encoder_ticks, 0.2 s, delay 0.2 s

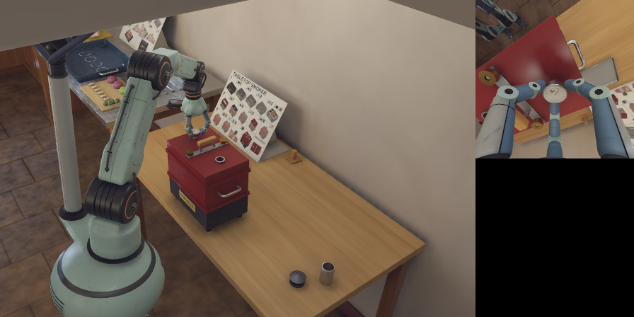R joints -36 31 86 -3 60 8, 450 319 314, 0 0 -100, 87 49 0, 34, tips 0 -25 147, 22 13 147, -22 12 146. Torso joints 311. Base. Camera -354 -1032 1301, 49 65 -58, 81 -59 2
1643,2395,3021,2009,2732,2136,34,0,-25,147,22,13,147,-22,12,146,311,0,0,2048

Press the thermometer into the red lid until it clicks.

1645,2410,3026,2007,2713,2136,18,0,-7,139,1,0,135,-3,2,136,311,0,0,2048
